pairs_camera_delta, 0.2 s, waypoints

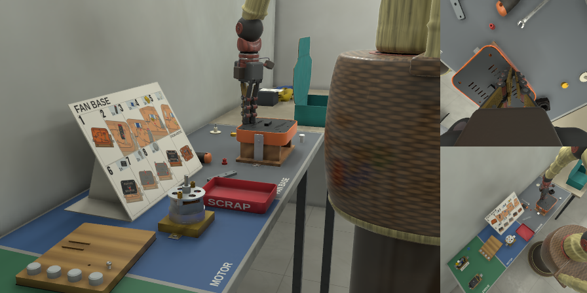R 87 -92 1426, -1 96 27, -55 -23 80, 7. Base. Camera 414, 0 -96 -27

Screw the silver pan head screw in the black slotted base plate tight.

position x=+0 y=+0 z=+3 rotation rx=+0.0 ry=+35.9 rz=+9.7 grip=-7 | base forward=+0 left=-1 turn_left=+0.0
